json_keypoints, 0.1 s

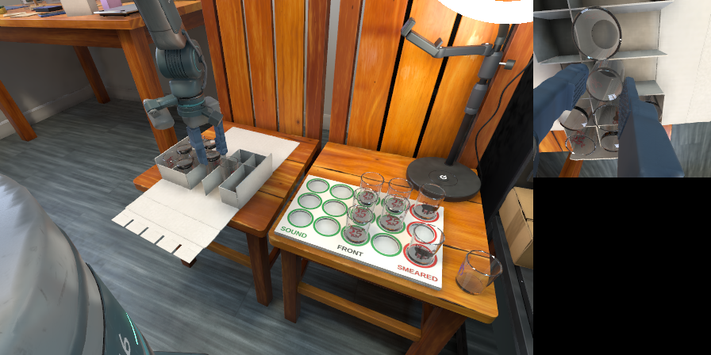R 348 490 496, 0 0 -100, -98 -21 0, 41. Base. Camera 249 -139 901, 31 72 -62, 90 -44 -7
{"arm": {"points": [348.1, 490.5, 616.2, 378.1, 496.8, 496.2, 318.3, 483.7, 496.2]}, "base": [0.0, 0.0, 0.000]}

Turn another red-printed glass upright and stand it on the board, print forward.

{"arm": {"points": [345.2, 488.3, 666.7, 375.8, 495.8, 547.2, 319.0, 481.9, 546.2]}}
